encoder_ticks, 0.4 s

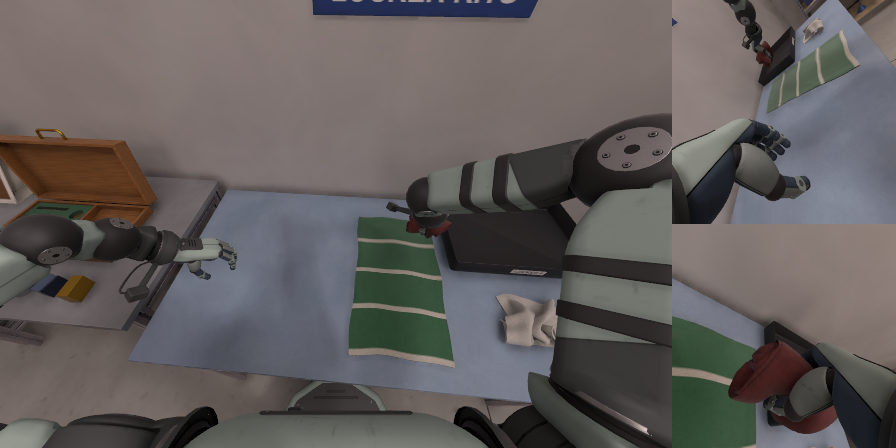R joints 131 17 32 109 61 11 32, 540 -259 968, 7 -7 -100, 74 -66 10, 9, tips 9 19 105, 17 42 105, 2 41 106, -11 40 103. L joints 166 80 21 126 52 -22 -99, 385 272 997, 0 -1 -100, -50 86 -1, 42, tips 13 -12 104, 18 -67 105, 3 -67 106, -11 -67 102. Torso joints 739. Base. Head 0 50. Camera 133 -1 1467, 64 0 -77, 0 -100 0
3540,2237,2410,3283,2746,2174,2411,9,9,19,105,17,42,105,2,41,106,-11,40,103,3935,2957,2288,3484,2635,1797,924,42,13,-12,104,18,-67,105,3,-67,106,-11,-67,102,739,0,0,2048,2048,2616

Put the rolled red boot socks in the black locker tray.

3541,2235,2411,3284,2748,2173,2414,0,14,36,101,17,34,102,3,36,103,-11,38,102,3939,2961,2287,3483,2639,1797,921,42,12,-12,104,18,-67,105,3,-67,105,-11,-67,102,739,23,-110,2019,2048,2616
